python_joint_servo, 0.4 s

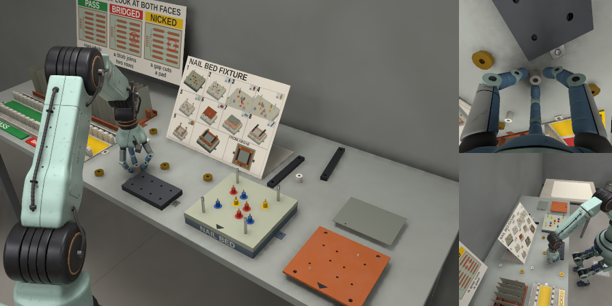R joints -18 32 89 -5 48 -86, 501 165 24, 0 -1 -100, -29 96 -1, 31, tips 0 -23 147, 20 11 147, -21 12 147. Torso joints 179. Base. Camera -463 -574 853, 76 32 -56, 37 -93 -4
arm.servo_j([-0.311, 0.555, 1.562, -0.086, 0.843, -1.506])
arm.gripper.move(0.031)
arm.move_thumb(0.000, -0.023, 0.147)
arm.move_index(0.020, 0.011, 0.147)
arm.move_middle(-0.021, 0.012, 0.147)
torso.move(0.179)
base.move(0.000, 0.000, 0.000)

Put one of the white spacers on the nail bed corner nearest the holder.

arm.servo_j([-0.310, 0.564, 1.563, -0.086, 0.833, -1.507])
arm.gripper.move(0.030)
arm.move_thumb(0.000, -0.021, 0.147)
arm.move_index(0.018, 0.010, 0.147)
arm.move_middle(-0.019, 0.011, 0.146)
